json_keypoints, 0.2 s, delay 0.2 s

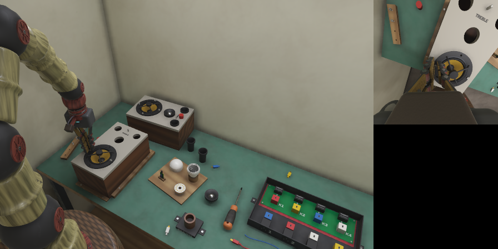R 381 315 155, 0 0 -100, 52 -86 0, 7. Base. Camera -30 -477 954, 61 45 -65, 59 -81 0
{"arm": {"points": [380.9, 315.4, 275.1, 373.5, 327.0, 155.1, 387.6, 303.6, 155.1]}, "base": [0.0, 0.0, 0.000]}

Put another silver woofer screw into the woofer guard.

{"arm": {"points": [380.8, 309.8, 274.4, 384.5, 319.3, 154.4, 376.2, 300.7, 154.4]}, "base": [0.0, -0.1, 0.000]}
